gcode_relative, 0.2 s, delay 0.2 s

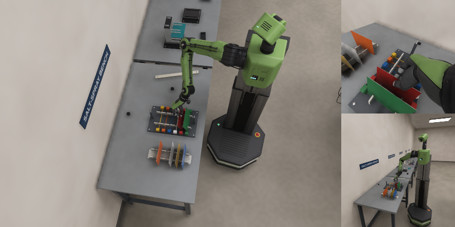R 258 -431 107, 29 29 -91, 33 -93 -19, 4, tips 16 38 125, 21 58 125, 4 55 125, -13 53 121. Base. Camera 1069 -81 1881, -40 -21 -89, -32 95 -8

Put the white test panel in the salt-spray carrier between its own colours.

G91 G1 X8.7 Y-3.0 Z14.4 A-0.4 B-0.3 C0.0 S14.0
M100 (index) 0.0 -2.0 -0.1
